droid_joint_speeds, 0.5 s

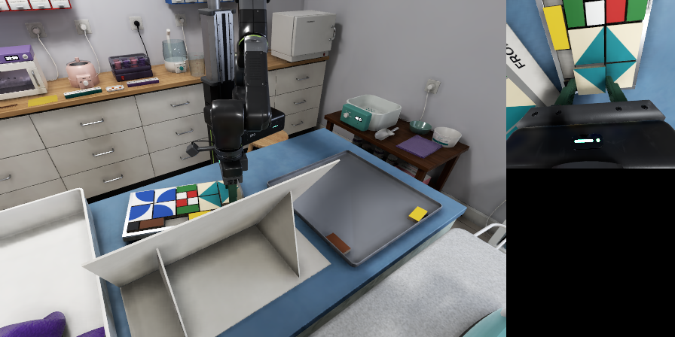R joints 37 51 75 0 54 -101, 471 -395 52, 0 0 -100, -90 44 0, 56. Torso joints 495. Base. Camera 944 -711 541, -62 52 -58, 64 77 1

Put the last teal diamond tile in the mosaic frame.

[0.00, 0.02, 0.00, 0.00, -0.02, 0.00, 0.53, 0.000, 0.000, 0.000, 0.000]
